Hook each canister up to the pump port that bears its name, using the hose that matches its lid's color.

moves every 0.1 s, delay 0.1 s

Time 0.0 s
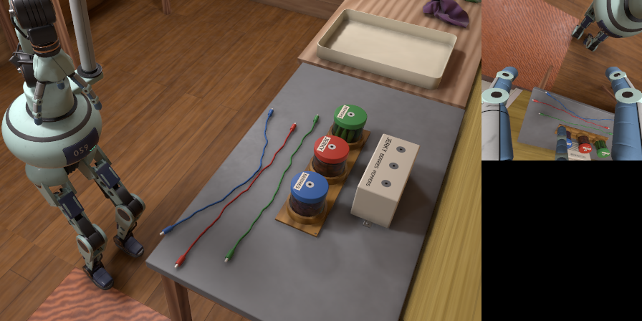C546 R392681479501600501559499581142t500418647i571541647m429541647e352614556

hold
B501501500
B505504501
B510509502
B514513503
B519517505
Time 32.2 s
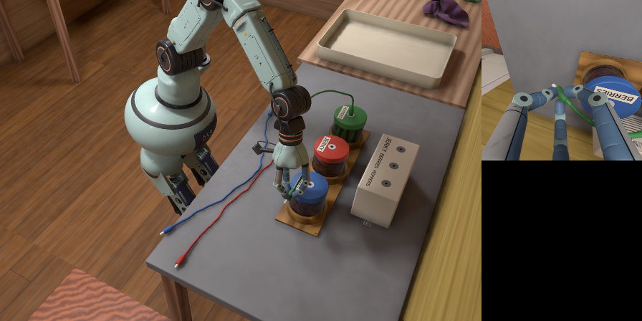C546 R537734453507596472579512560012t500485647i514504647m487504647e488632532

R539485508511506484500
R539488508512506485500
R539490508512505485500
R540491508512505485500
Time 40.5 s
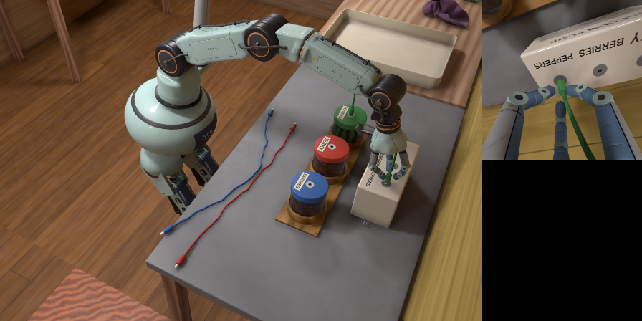C546 R604732468522597486595483528024t500479647i518508646m482509646e519664526

hold
hold
hold
hold
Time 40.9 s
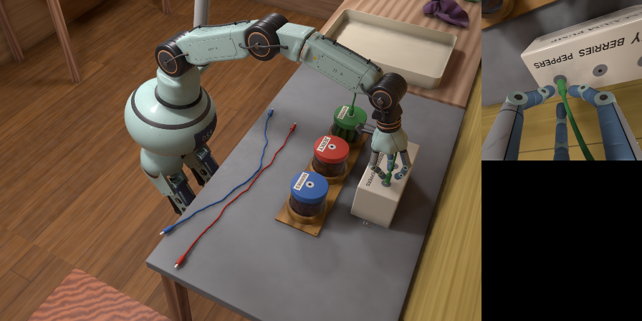C546 R604732468521597485595483528026t500479647i518510647m482510647e520664526

hold
hold
Rt500503500i499500500m501500500
R500499502t500506500i496498500m505498500
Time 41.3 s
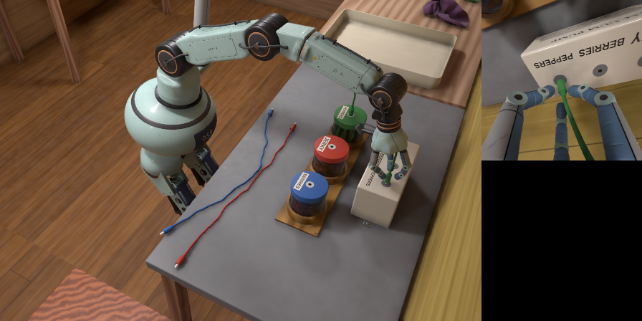C546 R604732468522597485595483528026t500479647i518510647m482510647e520664526

R501499503t500506500
Rt500506500i496497500m505497500
Rt500506500i495497500m505497500
Rt500506500m505497500
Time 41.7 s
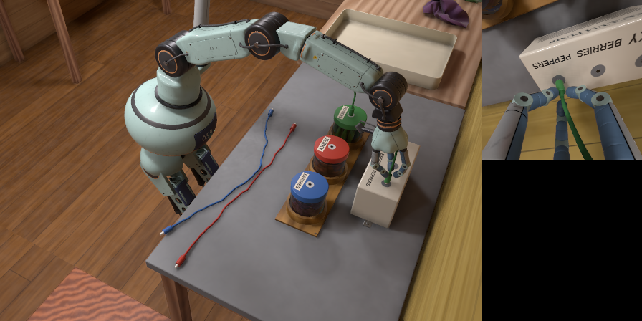C546 R604731469521597485595483528014t500486647i514508647m487508647e520663527

Rt500507499i495498500m505497500
Rt500507499i495497500m505497500
Rt500504499i499500499m505497499
Ri497498499m503499499
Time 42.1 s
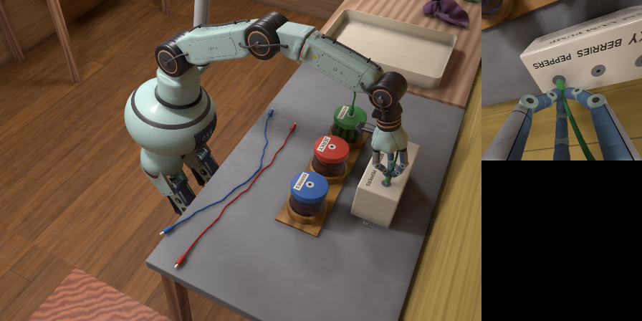C546 R604731469521597485595483528005t500491648i511507648m491505648e520663527

Rt500514493i483490490m516491490
Rt500523486i472484480m526484480
R500501500t500523486i472484479m526484479
R498501498t500525483i469483475m529483475
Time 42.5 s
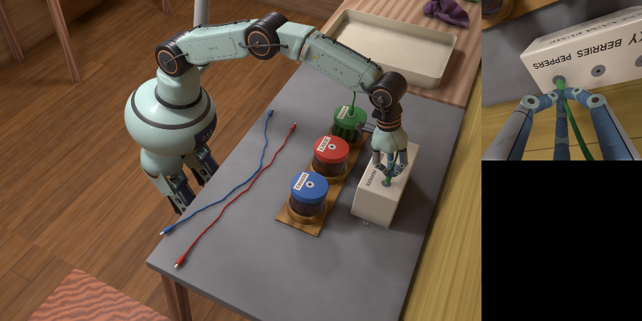C546 R604731469521597485595483528002t500493647i511506647m493504647e520663527

R497501495t500527481i467481472m531482472
R498505495t500529479i464480469m533481469
R499509497
R500512497
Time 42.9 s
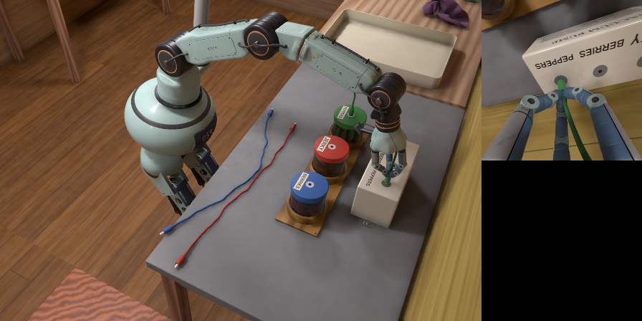C546 R604731468522597486594483528001t500494647i511505647m493504647e519663526

R501514496i464480469
R501516496
R502515497
R501508498
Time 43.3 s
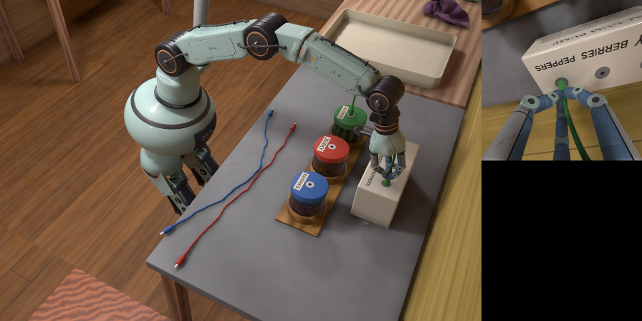C546 R603733468522596486594482528002t500494647i511506647m493504647e519663526

R501502498
R501501498
R500501498
hold
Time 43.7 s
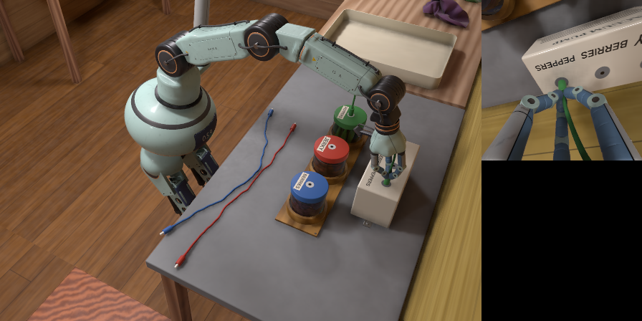C546 R603733468522597486595483528001t500494647i511506647m493504647e519664526

hold
Rt500527480i464480469
Rt500516488i474486480m522487481
R500500498t500495497i495498494m500500495
Rt500483500i512508499m484509500
Rt500481501i514510500m480512501
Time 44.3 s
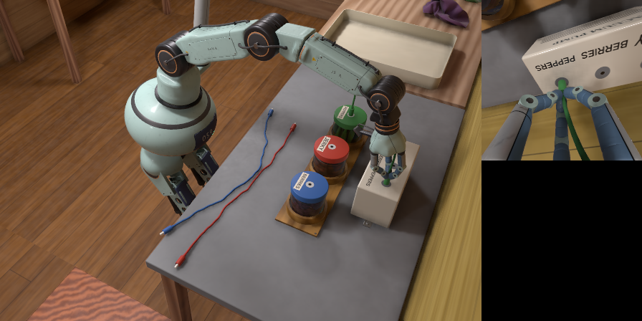C546 R603733467522597486595483528003t500492645i512505646m493503646e519663526

Rt500482502i515510502m482511502
Rt500491501i507504501m492505501
Rt500497500i502501500m498501500
hold
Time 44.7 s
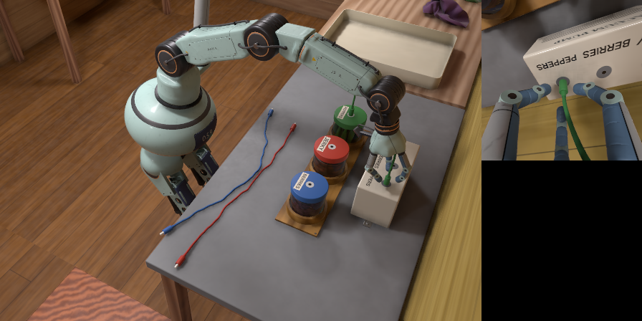C546 R603733467522597485595483528043t500471647i526515646m474515646e519663526

hold
R500498500i499500500m501500500
R500494500
R500488501499500499500
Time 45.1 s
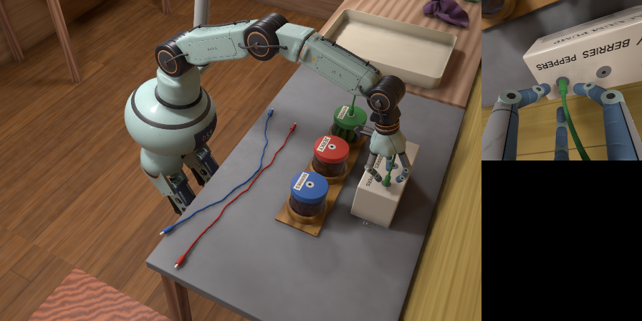C546 R603732467522597485595483528042t500471647i525515646m475515646e519663526

R498476502499500498500
R496463503498500498500
R495452503498500497500
R494447504498500497500
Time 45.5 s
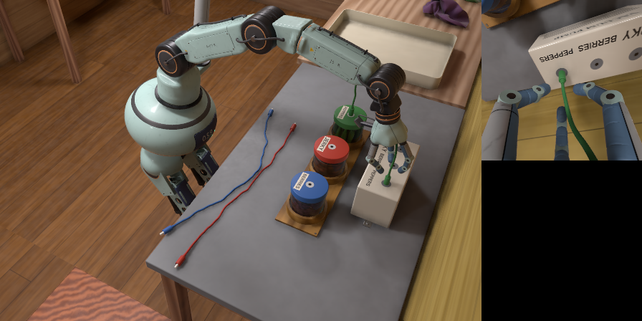C546 R602722468524596484594481528042t500471647i525515646m475515646e517658528

R493445505497500497500
R492445506497500497500
R492447506498500497500
R492451506498500497500
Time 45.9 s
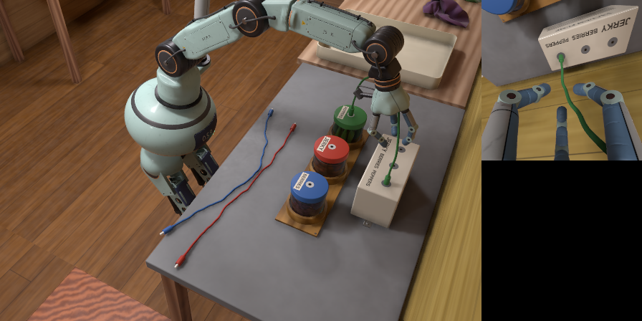C546 R600698470529594480593478529042t500471647i525515646m475515646e511648532

R493464504499500498500
R496478503499500499500
R499490501
hold
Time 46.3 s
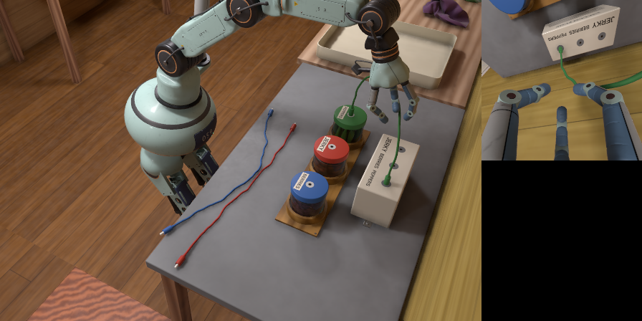C546 R597682472532592478592475530042t500471647i525515646m475515646e508643535

hold
hold
R500500500
hold
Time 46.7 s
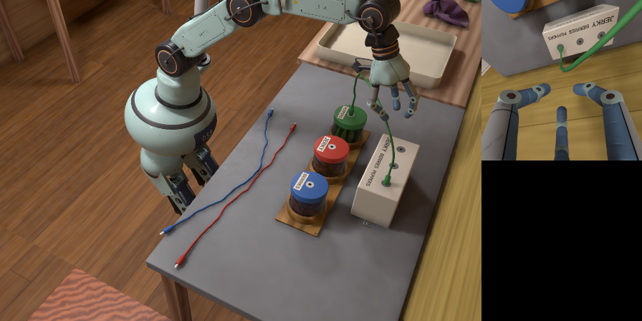C546 R597681472532592477592475530042t500471647i525515646m475515646e508643535

hold
hold
hold
hold
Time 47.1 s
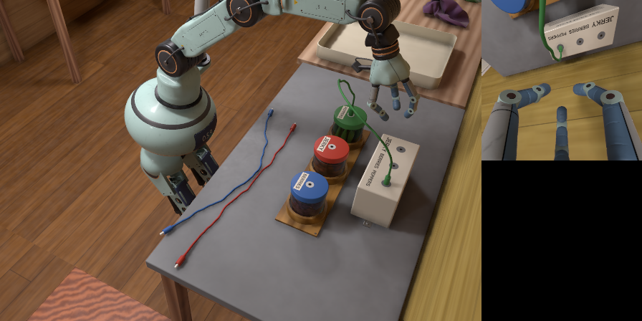C546 R597681472532592477592475530042t500471647i525515646m475515646e508643535

hold
hold
hold
R492499500500500501500t500505500i497498500m504498500
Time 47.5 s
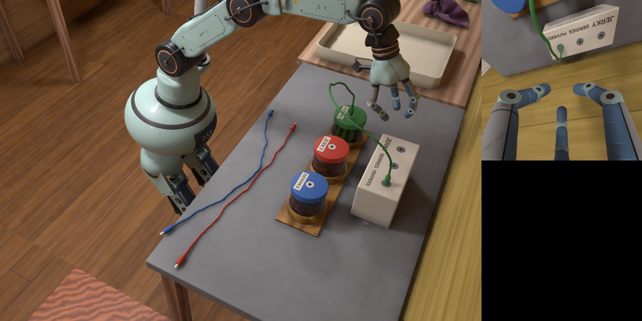C546 R597681472532592477592475530042t500471647i525515646m475515646e508643535

R483498500499500502500
R469498500498499505500t500505500i496497500m504497500
R456500500498498508500t500502499i497498499m503498499
R450505500498498509500t500510496i488493495m512493495
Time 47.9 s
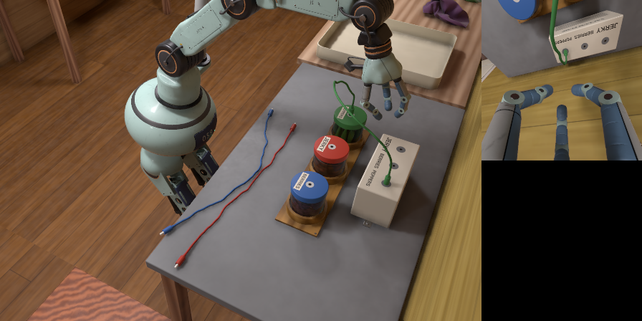C546 R589681472528593476593479531034t500476646i522513646m478513646e503638537

R448509499497498509500t500503499i497498499m504498499
R448512499497498510500t500507498i492495497m509495497
R448515500498498511500t500495503i505503503m495503503
R449516499498499510500
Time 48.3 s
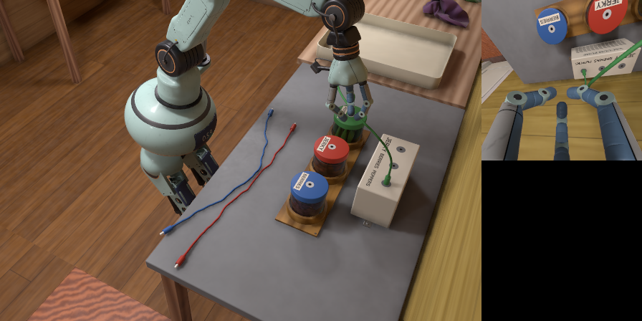C546 R566684471517595473594493534018t500482644i515509644m486508644e490627544

R449517499498499510500t500494502
R449518499498498510500
R450519498498498510500
R450520498498499511500
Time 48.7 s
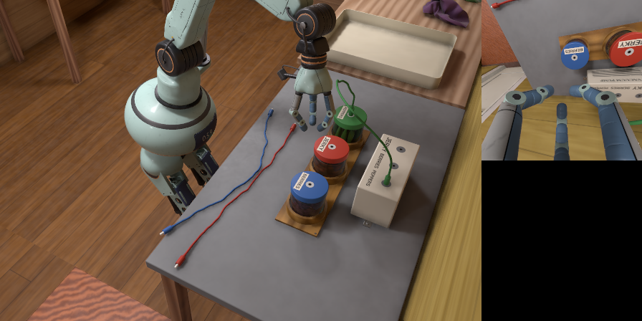C546 R544692471504595470593507537029t500477647i520511646m481511647e480621550

R451520498498499511500m499500500
R452521498498498510500
R450523498498498510500
R451523498498498510500
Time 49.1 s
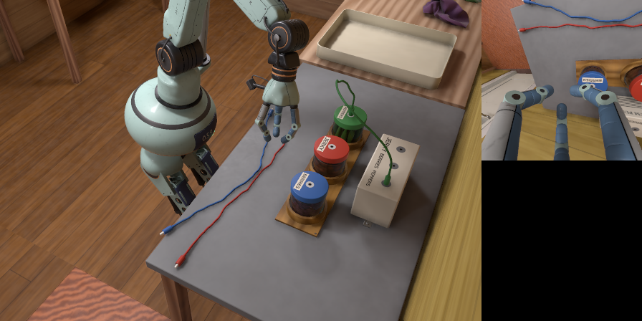C546 R522701470491594467589522539030t500477647i520512647m480511647e474618554

R452524497498498510500
R453525496498499510500
R453526496499499510500
R454527497499499510500
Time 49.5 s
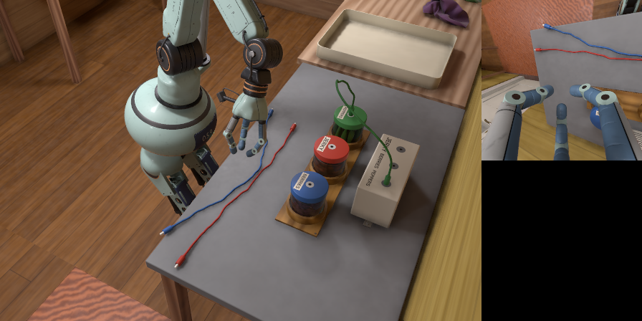C546 R500712468479591464584536540030t500477647i520512647m480511647e471617556

R454528496498498511500
R455530495498498511500
R458531495499499510500
R459533494499499510500
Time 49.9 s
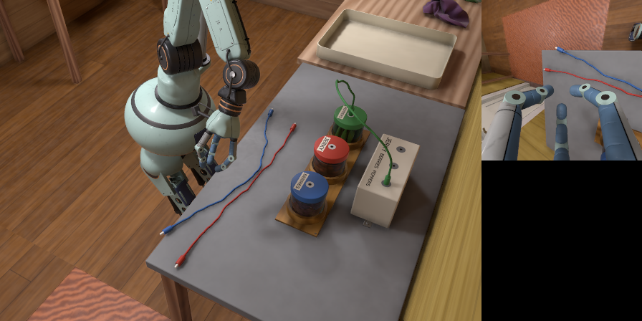C546 R479724466466586461577549542030t500477647i520512647m480511647e471618553

R460535493499499510500
R463538492499499510500
R466540491499499509500
R473538490499499509500
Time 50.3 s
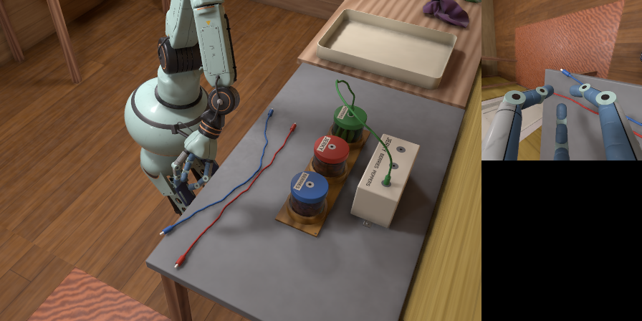C546 R459742463453579460567561543030t500477647i520512647m480511647e474624537

R479537490499499508500
R486533490498499506500
R491528492499499505500
R495520494499499504500
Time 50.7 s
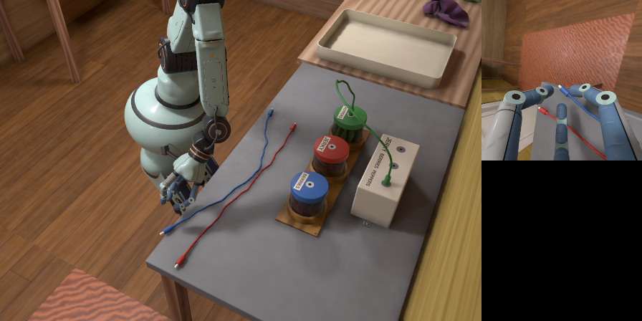C546 R451755459446573458560568543030t500477647i520512647m480511647e477632524

R498513496
hold
R499501500
hold
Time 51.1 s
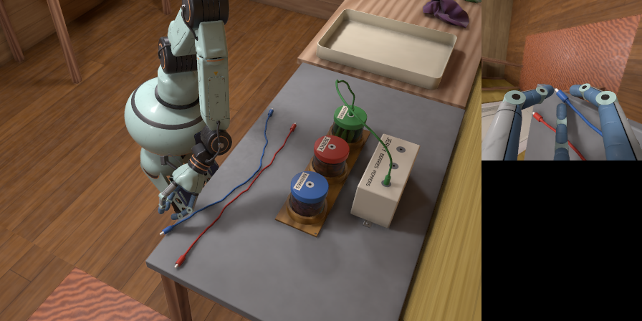C546 R449761457444571457557570543030t500477647i520512647m480511647e479637518

hold
R500505493500499500500
R500510486501498501500
R500513484501497501500
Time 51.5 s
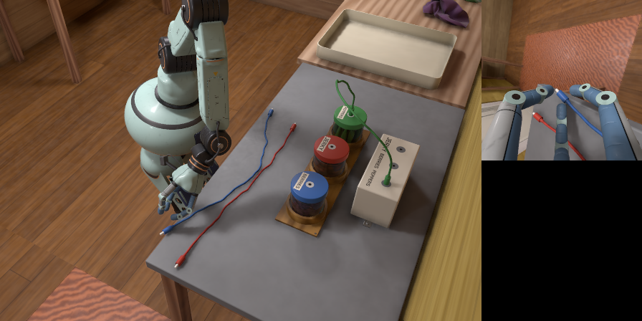C546 R449762456444571457557570543030t500477647i520512647m480511647e479638517

R500514486500497500500
R501511490
R502508493
R504505493500498500500
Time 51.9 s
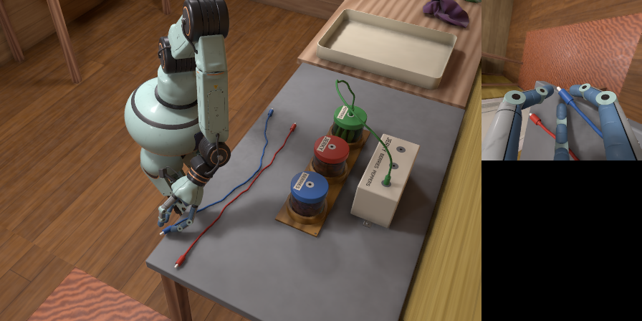C546 R449768450445571455555570545030t500477647i520512647m480511647e480644511

R506502492500497500500
R508501490500496500500
R508501489500495500500
R508500490500495500500
